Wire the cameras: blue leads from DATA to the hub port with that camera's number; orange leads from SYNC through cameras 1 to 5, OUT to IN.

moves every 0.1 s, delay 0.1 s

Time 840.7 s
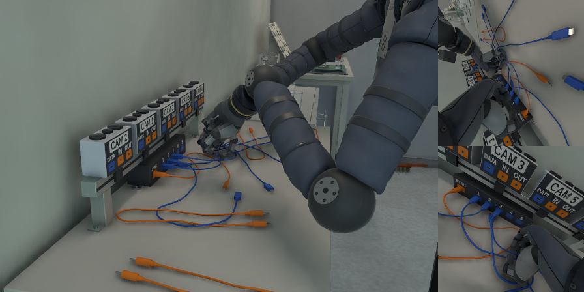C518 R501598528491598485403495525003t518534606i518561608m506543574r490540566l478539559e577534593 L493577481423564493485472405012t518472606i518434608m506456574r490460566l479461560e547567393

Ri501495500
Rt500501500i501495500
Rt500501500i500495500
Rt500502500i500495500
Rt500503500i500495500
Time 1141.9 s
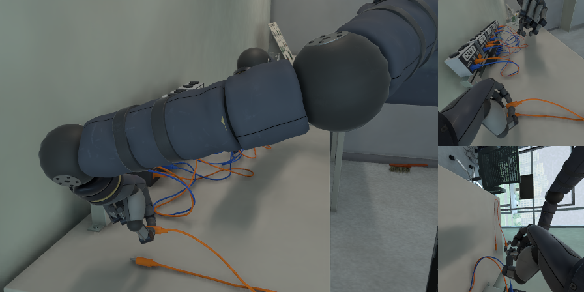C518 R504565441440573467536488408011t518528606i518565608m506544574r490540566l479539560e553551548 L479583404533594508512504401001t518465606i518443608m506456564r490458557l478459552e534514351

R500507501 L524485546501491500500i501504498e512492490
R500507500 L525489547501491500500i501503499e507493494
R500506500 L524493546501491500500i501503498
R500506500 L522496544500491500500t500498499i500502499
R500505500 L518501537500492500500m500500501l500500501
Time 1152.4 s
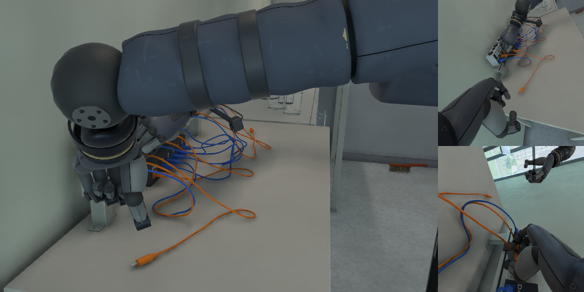C518 R463573450435576507475487404000t519537604i519553606m507545563r490543556l478542551e541539538 L477564372516598508537502407016t517475606i517431608m506457574r490460566l479461559e551501340

hold
R494500505
R498499503 L498501501
R500499502500500499500
R501499501
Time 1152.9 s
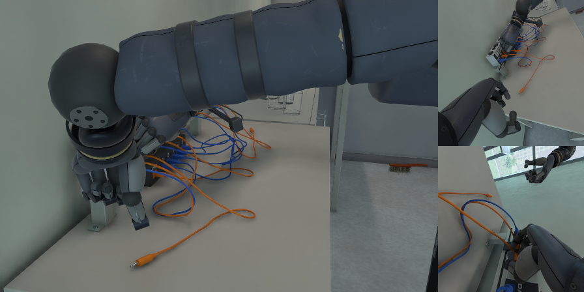C518 R463573450435575508474488404000t518538605i519554607m507545563r490543556l478542551e541539538 L476564373516598508537502407016t517475606i517431608m506457574r490460566l479461559e551501340

R501499501
R501500501i501494497
Rt500503499i500497498m500500502r500499502l501499502
Rt500498501i500503500m500500504r500499504
Rt500495502i499507500m500497508r500497507l501498507
Rt500494502i499507500m500499509r500498507l500499504
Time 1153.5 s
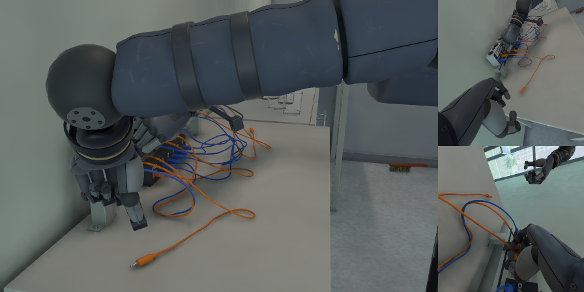C518 R463573451435576508474488404000t518537606i519556607m507544566r490542559l479541553e541539538 L476564373516598508537502407016t517475606i517431608m506457574r490460566l479461559e551501340

Rt500496500i499506500r500499505
Rl500500502
Ri499503501r500500502
Rr500500501
Ri499503501
R501499498i499503501l500499501
R505494497i499503502
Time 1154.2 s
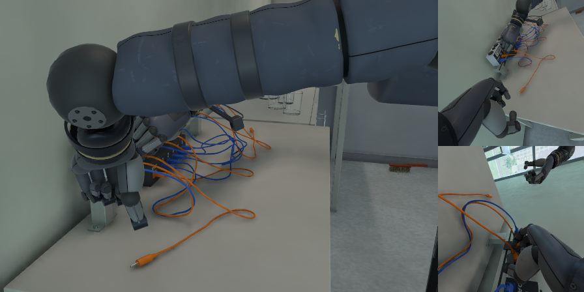C518 R464573451435576508474488404006t518532606i518562607m507544574r490540566l478540558e541539539 L476564373516598508537502407016t517475606i517431608m506457574r490460566l479461559e551501340

R510488496
R516482496i500500501
R521479496t500496500i500502499
R518482497
R512488498
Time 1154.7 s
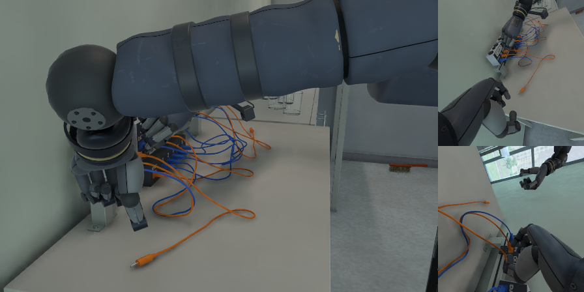C518 R471565449435576507475488404010t518530606i517565608m507544574r490540566l478539559e541538540 L476564373516598508537502407016t517475606i517431608m506457574r490460566l479461559e551501340

R506494499
L500500500
R500500500
hold
hold
hold
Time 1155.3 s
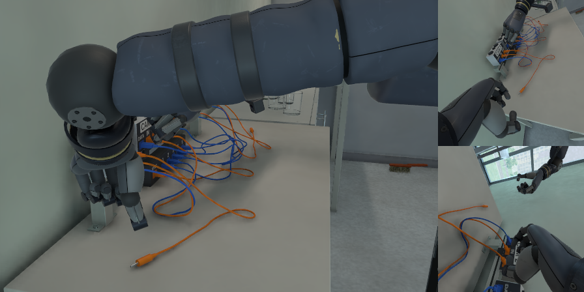C518 R473563448435576508474488404012t518528606i517566608m507544574r490540566l478539559e541538540 L476564373516598508537502407016t517475606i517431608m506457574r490460566l479461559e551501340

R500500499
R500499499
hold
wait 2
R507498499500497501500 L500494506501497499500t500499500i500501500
R515496497500494501500 L500490514502492497500t500497499i500503499m500500499r500500499
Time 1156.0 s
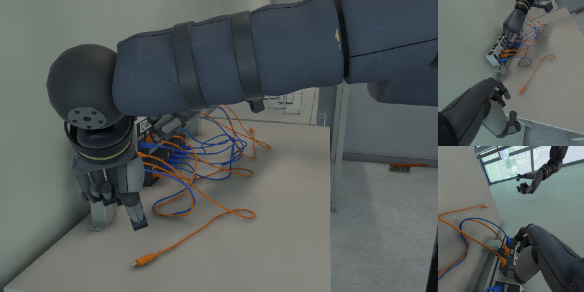C518 R474562448435576507476488404012t518528606i517566608m507544574r490540566l478539559e541538541 L476564374516598509538502408016t517475606i517431608m506457574r490460566l479461559e551501340

R524495496500489501500 L500495527503487496500t500497500i500503500m500499500r500500501
R530496495500485501500 L500504537504484495500t500499500i500501500m500499500r500500501
R531498495500483501500 L499517539504484495500t500497499i500503499m500500498r500500499l500500499
R530500495500483501500 L497527536505485496500t500500501i500501500m500501500r500501500l500500501
R530501495500483501500 L495537531504488497500t500499500i501503499r500500499l501500500
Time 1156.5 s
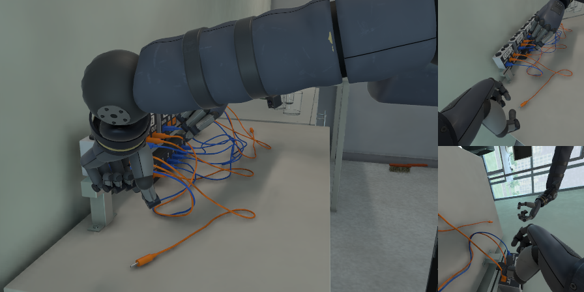C518 R489561444434574489502488401012t518528606i517566608m507544574r490540566l478539559e542536549 L476568391521596521561504421010t517471606i518435607m506456573r490460565l479461559e551502340

R529502495500482500500 L494542525504490498500t500499501i500501501r500500501l500500501
R527503496500482500500 L494545518503492498500t500499500i500502500r500499500
R524503496500483501500 L495544511502494499500t500501500i500500501r500500501e484515509
R517502497500486501500e496483508 L496535506501497500500t500499500e487512507
R510501498499490500500e495484505 L496523502500498501500t500499500
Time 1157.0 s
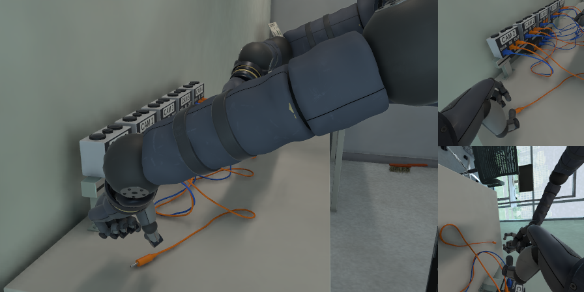C518 R502562441438573470532488406012t518528606i517566608m507544574r490540566l478539559e541529555 L473590400521594528571505430009t517471606i518436608m506457574r490460566l478461560e543510345

L499513500
R502500500500499500500
L500499500500500500500t500501500
hold
L500500500
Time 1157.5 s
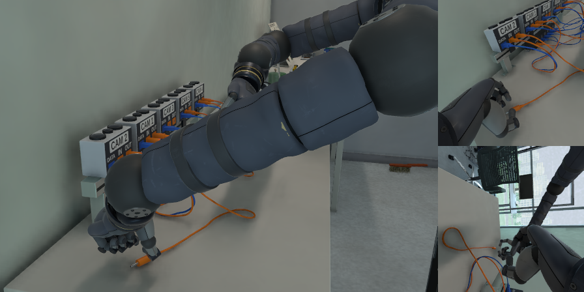C518 R504562441440573467536488407012t518528606i517566608m507544574r490540566l478539559e540527556 L472593401520594528572505431009t517470606i518436608m506457574r490460566l478461560e543512345

L500505500
L500510500
L500515500
L500517500
L500515500
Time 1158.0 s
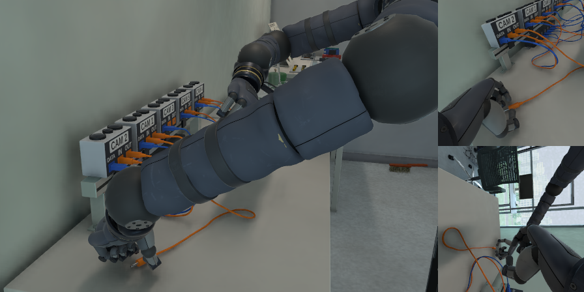C518 R504562441440573467536488407012t518528606i517566608m507544574r490540566l478539559e540527556 L472599400521594528572505430009t517470606i518436608m506457574r490460566l478461560e541515347

L500510500
L500506500
Lt499500501
Lt499496502i500505500
hold
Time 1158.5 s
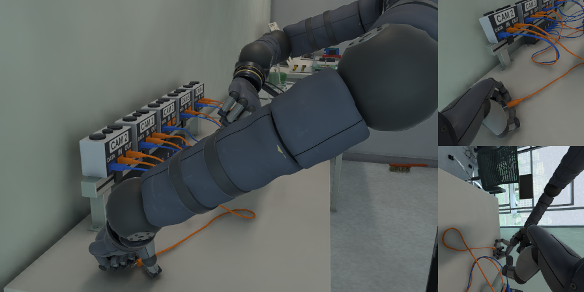C518 R504562441440573467536488407012t518528606i517566608m507544574r490540566l478539559e540527556 L472601400520594528572505431007t519469605i518437608m506457574r490460566l478461560e541516347

Li501505500
Li501505500
Lt498499501i500505500
Lt499502500i500501499r500500499
Lt499499499i500503497m500499499r500500498l501500498
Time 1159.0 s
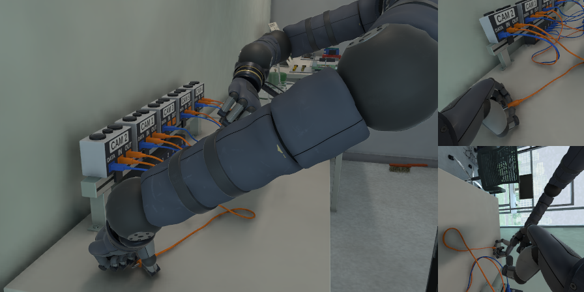C518 R504562441440573467536488407012t518528606i517566608m507544574r490540566l478539559e540527556 L472601400520594528572505431002t519467605i518443608m506457574r490460566l478461560e541516347

Lt499496499i501504497m500500497r500500497
Lt499495499m500500497r500500497l501500497
Lt499495499i501506498m500500497r500500497
Lm500500497r500500497l501500497
Lm500500497r500500497
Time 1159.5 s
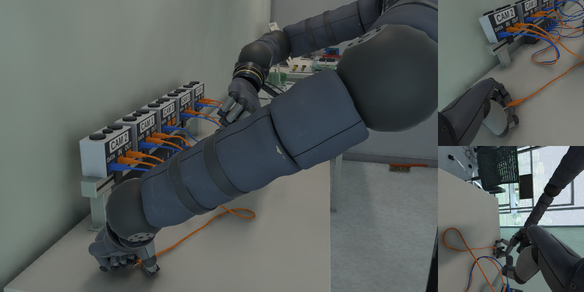C518 R504562441440573467536488407012t518528606i517566608m507544574r490540566l478539559e540527556 L472601400520594528572505431000t519465604i519443607m507457569r490460562l479461556e541516347

Lm500500497r500500497l500500498
R499501500 L502497501m500500497r500500497l500500498
R499503500 L505486502500502500500
R500505500 L509471509500504500500m500500497r500499498l500499498
R501506500 L515459519500507500500t500499499i501503498m500499498
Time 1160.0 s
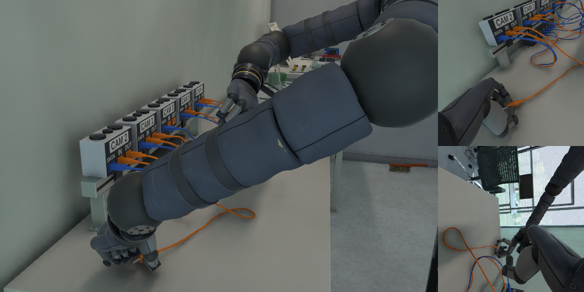C518 R503563441440573467536488407012t518528606i517566608m507544574r490540566l478539559e541528556 L474595402521594527570505429000t518465605i519443608m507457565r491460558l479460553e543512345

R501507501 L521458529500510500500t500499500r499498499l500499499
R501508501 L524465537500512500500t500498499l500499500
R500508500 L525474542500512499500t500497499i500505498
R499508500 L525481545500513499500t501496498r500498499l500499499
R499507500 L525487546501513500500i501506497m500499499
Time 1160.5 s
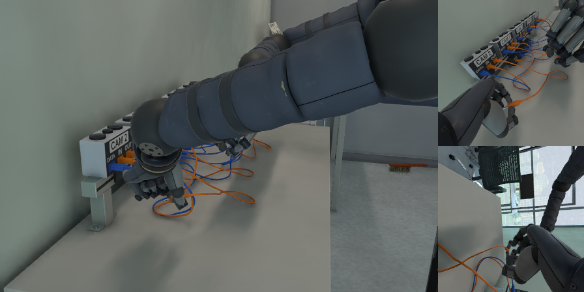C518 R504567441440573467536488407012t518528606i517566608m507544574r490540566l478539559e541530556 L486579421526594522554505416001t518465606i518443608m507456564r490458557l478459552e544508344

R500507500 L524493546501513500500i501505497e483505510
R501506500 L520499538500512499500t500498499i500503499e482508512
R501505500 L512504526500509500500i500502499m500501501r500501501l501500501e486509510
R500503500 L507506514501506500500m500501502l501501501
L503503505r500501502l500501502
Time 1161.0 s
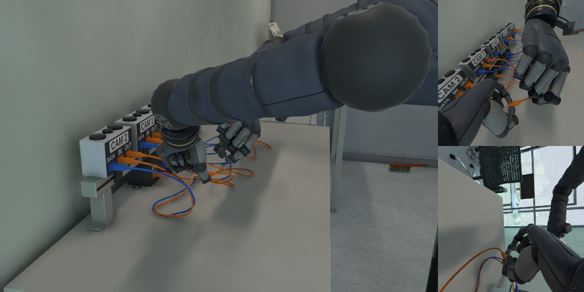C518 R504570441440573467536488407012t518528606i517566608m507544574r490540566l478539559e542532555 L495578438530594517537505407001t518465606i518443608m507456564r490458557l479459552e536512349

Lm500500502
Ll500500501
hold
R500501501
R499503500
R497506499500500501500
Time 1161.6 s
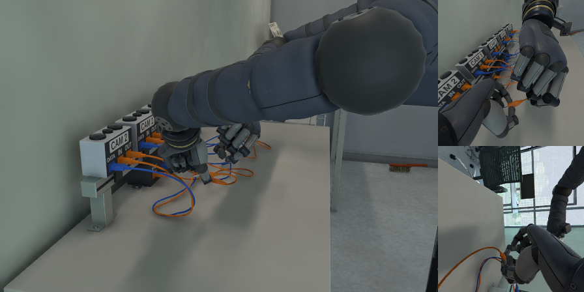C518 R504570441440573467536488407012t518528606i517566608m507544574r490540566l478539559e542532555 L495578438530594517536506407001t518465606i518443608m507456566r490458558l478459553e536512349

R495510498
R494513497499500501500
R495513497499500502500
R495512498t500501501
R496509499t500502500i500497499r500500499l501500500
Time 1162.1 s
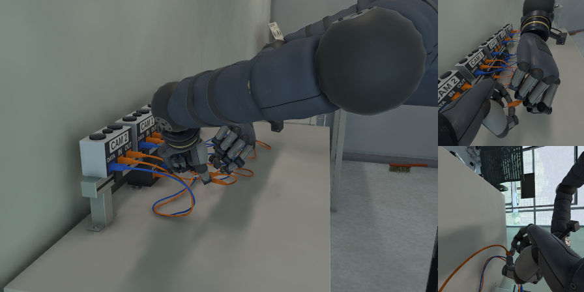C518 R501576440438571466536488408012t518528606i517566608m507544574r490540566l478539559e543534553 L495578438530594517536506407001t518465606i518443608m507456566r490458558l478459553e536512349

R497506499t500501500i500499500r500501500
Rt500502499i501497499r500500499
Rt499500500i500500501r500500501
Rt500502499i500498499r500500499
Rt500499500i499500500r500500501
Rt500504500i500496500
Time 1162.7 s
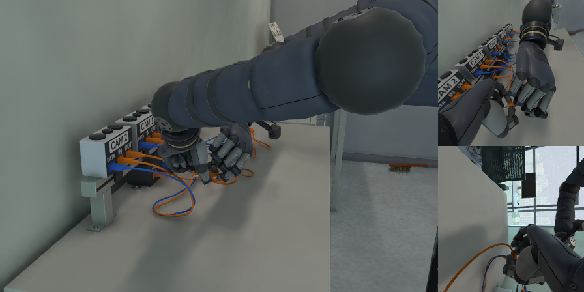C518 R500578439438571466536488408008t517531606i518563607m507544574r490540566l479539559e542535552 L495578438530594517536506407001t518465606i518443608m507456566r490458558l478459553e536512349

Rt500501500i500498500r500500499
Rt501504499i501496498m500500497r500500497l500500498
Rt500499500i500499500m500500501r499500500l500500501
Rt500501500i500498500m499500500r499500500l500501500
Rt500501501i500500501m500500502r500500502l500500501
Rt500501500i500499500r501500500
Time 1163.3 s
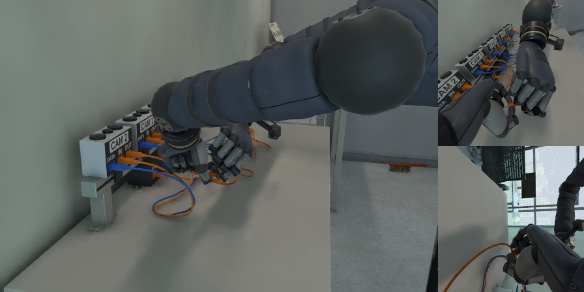C518 R500578439438571466536488408003t518534606i518560607m507543574r490540566l479539559e542535552 L495578438530594517536506407001t518465606i518443608m507456566r490458558l478459553e536512349

Rt500499500i500500501m500500501r500500501
R499500500t500500501
R499499499t500500501
R499499499
hold
R499500500
R500500500499500501500i500499500
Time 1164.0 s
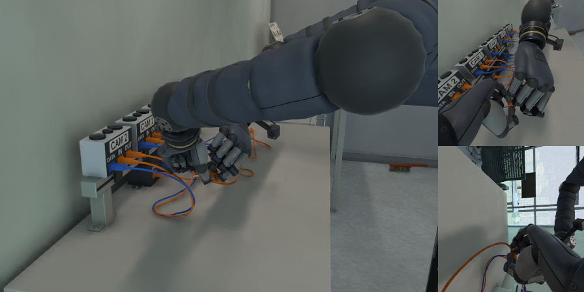C518 R499578439438571466536488408003t518534607i518560608m506543574r490540566l478539559e542534552 L495578438530594517536506407001t518465606i518443608m507456566r490458558l478459553e536512349

Rt500505500i501494500
hold
Ri501494499
Rt500497499i500499499
Rt500500498i500496498m500500499r500500499
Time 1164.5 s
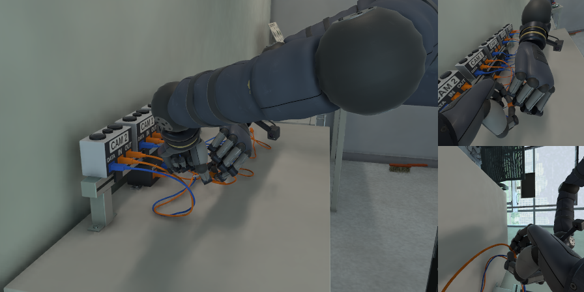C518 R499578439437570466536487408000t518537607i519555609m506543574r490540566l478539559e543535552 L495578438530594517536506407001t518465606i518443608m507456566r490458558l478459553e536512349

Rt501504497i501494497m500500497r500500497l501500497
Ri501495497
Rm500500497r500500497
Ri500495498m500500497r500500497l501500498
Rm500500497l501500498
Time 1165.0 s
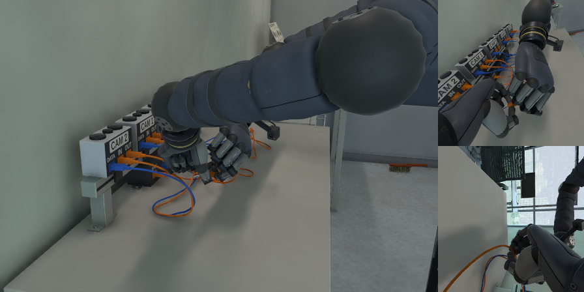C518 R499578439437570466536487408000t518537606i519553608m506544570r490540563l479539556e542535552 L495578438530594517536506407001t519465606i518443608m507456566r490458558l478459553e536512349

Rm500500497r500500497l500500498
Rt500505498m500500497l500500498 Lt500499500i500501500
Ri501495497m500500497r500501497l500501498 Lt500501500i500499500
Lt500502500i500498500
Rm500500497r500501498l500501498 Lt500503500i500497500
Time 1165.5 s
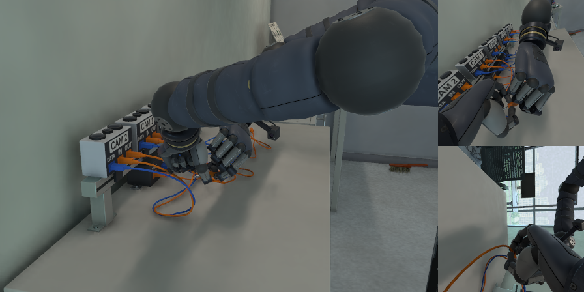C518 R499578439437570466536487408000t517537606i519553608m506544566r490540559l479540553e542535552 L495578438530594517536506407003t519466606i518442608m507456566r490458558l478459553e536512349

Lt500504500i499496500
Lt499508500i499491499m500501502r500500502l500500502
Rm500501499r500501499l500501499 Lt499506500m500501505
Lm500500506
Lm500500505r500500502l500500502
